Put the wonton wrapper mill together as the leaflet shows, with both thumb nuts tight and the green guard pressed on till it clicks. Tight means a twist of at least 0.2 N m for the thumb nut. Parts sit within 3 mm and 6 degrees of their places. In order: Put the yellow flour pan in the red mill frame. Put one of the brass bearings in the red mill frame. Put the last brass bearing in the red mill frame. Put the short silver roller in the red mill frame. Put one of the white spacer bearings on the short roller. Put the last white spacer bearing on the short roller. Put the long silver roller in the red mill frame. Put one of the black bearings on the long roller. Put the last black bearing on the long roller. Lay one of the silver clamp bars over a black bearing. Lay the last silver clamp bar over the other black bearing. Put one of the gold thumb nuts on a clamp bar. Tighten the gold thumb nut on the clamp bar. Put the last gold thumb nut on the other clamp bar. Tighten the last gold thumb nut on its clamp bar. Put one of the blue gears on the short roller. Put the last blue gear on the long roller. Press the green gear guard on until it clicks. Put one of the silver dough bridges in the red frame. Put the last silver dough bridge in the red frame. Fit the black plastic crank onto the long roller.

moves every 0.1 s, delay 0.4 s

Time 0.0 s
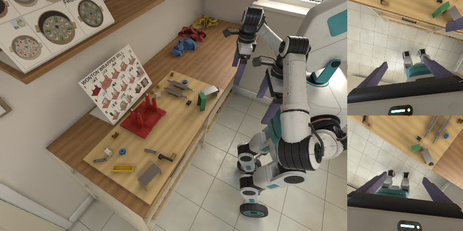C550 R573647430500600500515500599128e598611493 L588644373500600500515500599128e580610306

hold
B501500503
B502500510
B504500520
B506500529
B507500538
R499500499 L500500499 B509501547
B511501555
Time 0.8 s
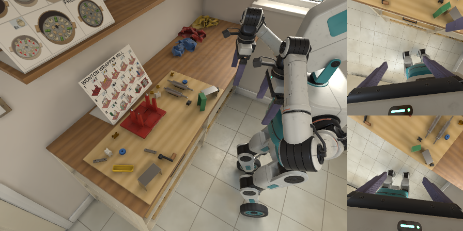C550 R572647427500600500511500599128e594611491 L588644371500600500512500599128e582610303

B512501561
B513500567
B514501572
B515501575
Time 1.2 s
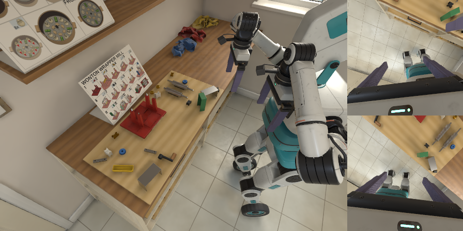C550 R565647417500600500500500600128e583611484 L589644362500600500500500600128e589610296

B515501577
B515501578
R501500500 B515501577
B515501575
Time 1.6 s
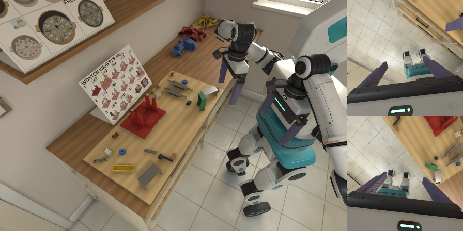C550 R556647393500600500475500597128e555611461 L592644346500600500476500597128e611610281

B514501573
B513501569
B513501564
B512501557
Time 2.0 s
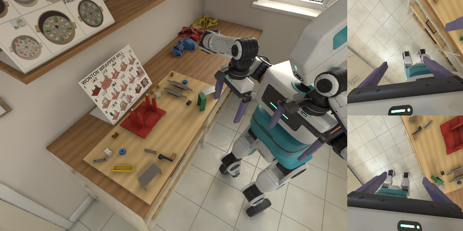C550 R553647368500600500453500588128e536611434 L599644331500600500453500588128e633610273

B510500550
B508500542
B506500534
R500500501 B505500524
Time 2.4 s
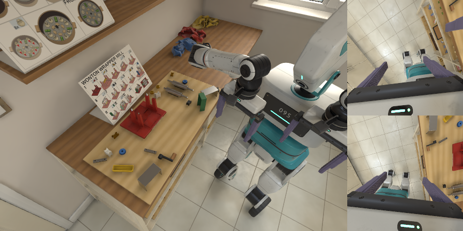C550 R556647347500600500436500577128e525611408 L608644321500600500436500577128e653610270

R499500501 B503500515
L499500501 B502500505
B506500497
B516500490
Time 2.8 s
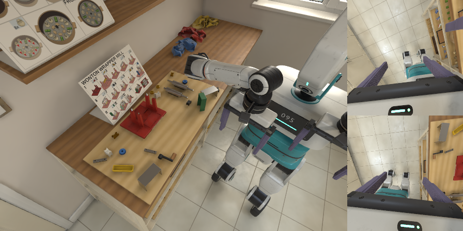C550 R559647337500600500428500570128e522611394 L614644316500600500428500570128e663610270

B527500484
B537499479
B546499474
B553499470
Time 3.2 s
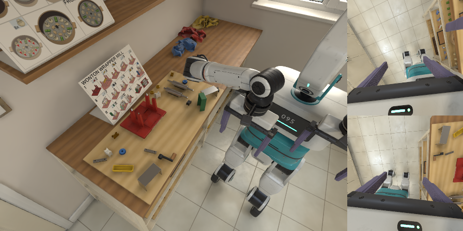C550 R556646335500600500428500570128e519611392 L611644314499600500429500570128e660610268

L498500499 B558498467
R499501500 B562498465
B565498463
B565498462
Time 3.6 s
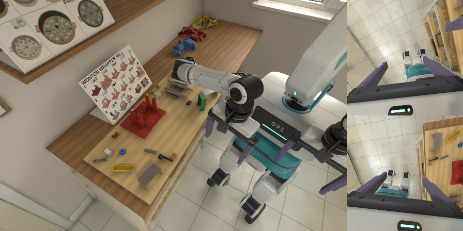C550 R541646329500600500433500574128e510611389 L594644304500600500433500575128e644610257

B563498463
B560498466
B555498469
B549498472
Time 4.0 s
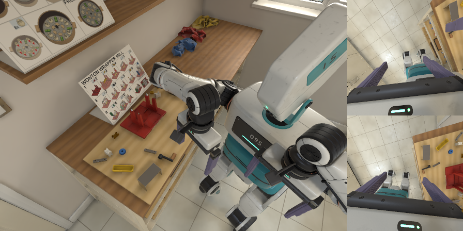C550 R510647320500600500443500582128e486612383 L560644288500600500443500582128e600610234

B541499476
B532500481
R502499500 L502500500 B521500487
B511500494
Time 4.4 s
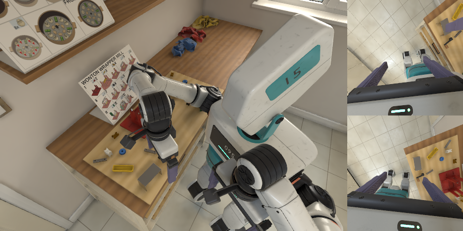C550 R486647315500600500452500588128e468612381 L532644279500600500452500588128e567610221

B503500496
B500500491
B499500482
B500500472
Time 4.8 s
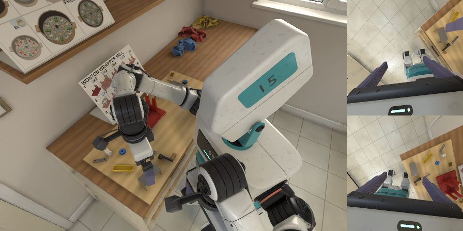C550 R475647314500600500455500590128e460612380 L520644276500600500456500590128e552610216

R499500501 B501500463
B501500455
B500500448
L500500501 B500500441
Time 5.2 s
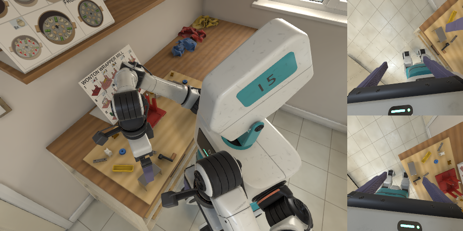C550 R475647319500600500460500592128e463611386 L518644278500600500460500592128e546610217

B501500434
B501500429
B500500426
R500500501 B500500424
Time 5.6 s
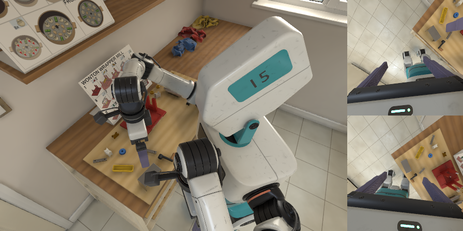C550 R473647334500600500475500597128e472612402 L509644287500600500476500597128e528610222

B500500422
B500500422
B500500423
B500500425
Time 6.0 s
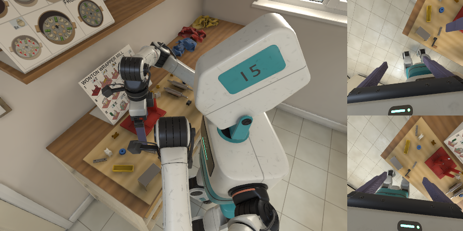C550 R475647355500600500498500600128e489612422 L499644302500600500498500600128e502610234

B500500427
B501500432
B501500438
R500500499 B500500444
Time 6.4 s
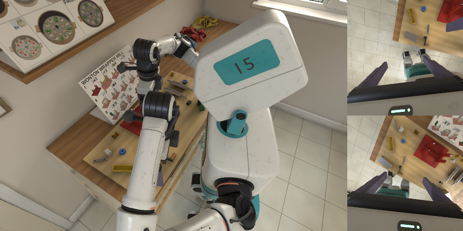C550 R482647377500600500522500598128e512612438 L492644319500600500522500597128e479610252

B500500451
B500500459
B500500467
B500500476
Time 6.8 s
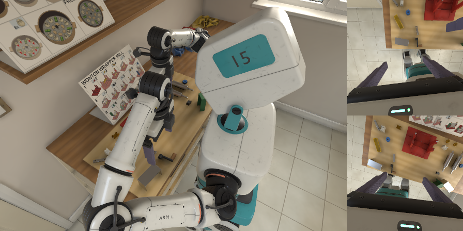C550 R490647391500600500539500592128e528612445 L490644332500600500539500592128e467610267

B500500486
R499500499 L500500499
hold
hold
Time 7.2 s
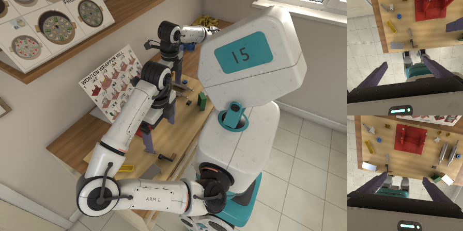C550 R498647400500600500550500586128e544612450 L490644342500600500551500586128e458610282

hold
L499501500500500500460
L493504500500499500460e501500494
L484509501500498499460e502500487
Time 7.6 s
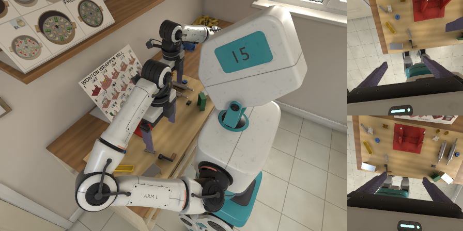C550 R498647400500600500551500586128e545612450 L490644342500600500551500586128e457610283

L472521502500496498460e503501478
L462533503500493498460e501507476
L457540502500490498460e495519482
L456545502500489497460e490527488
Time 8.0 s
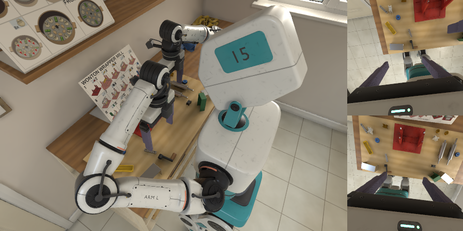C550 R498647401500600500551500586128e545612450 L488646342500600500550500586109e457610282

L457548503500488496480e490527491
L459549503499487496500
L461550502499487497500
L463552503499487497500
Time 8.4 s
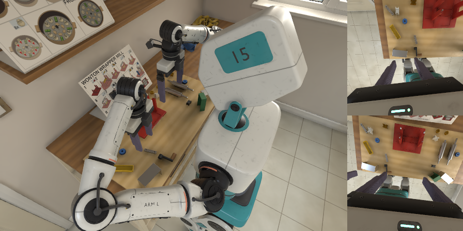C550 R498647401500600500551500586128e545612450 L468663343506600500537498593046e456618272

L466555503499487497500
L470556502499488497500e494522505
L477551502499491498500e495521505
L484544502499493499500e496520504
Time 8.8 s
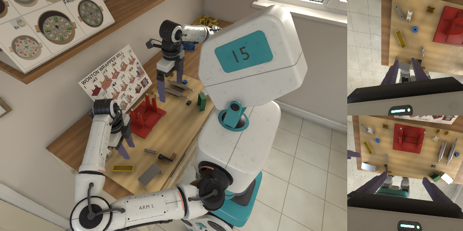C550 R498647401500600500551500586128e545611450 L451686345513599500518498598045e452629271

L491533501499495500500e497516504
L496522500500498500500e499509500
L499513501501499500500e500505498
L500507500
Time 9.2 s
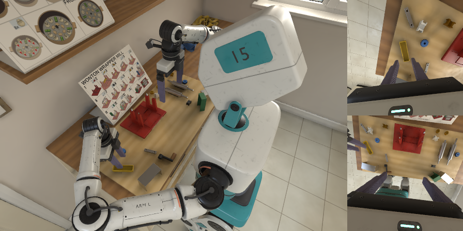C550 R498647401500600500551500586128e545612450 L440708345517598499504500600045e449639273

L500503500
hold
hold
hold
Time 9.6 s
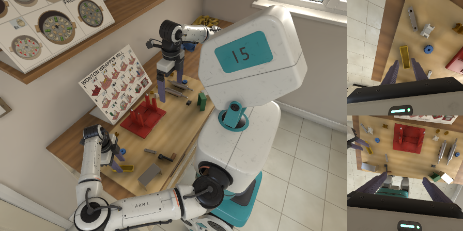C550 R498647401500600500551500586128e545611450 L439715345518598500501500600045e449642274

hold
L500504501
L500508502
L500511501
L500512500
L500511500
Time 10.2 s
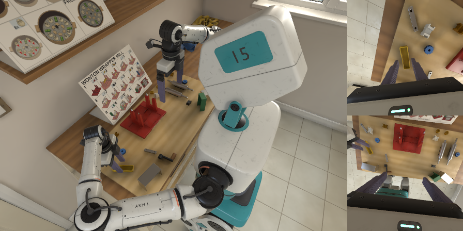C550 R498647401500600500551500586128e545612450 L439716345517598500501500600045e449642273

L500509501
L500505501
L500503500
hold
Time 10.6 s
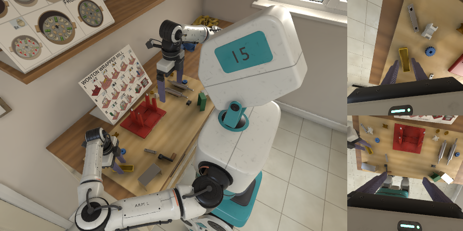C550 R498647401500600500551500586128e545612450 L439721346518598500501500600045e449645274

hold
L500500500500499500476
hold
hold
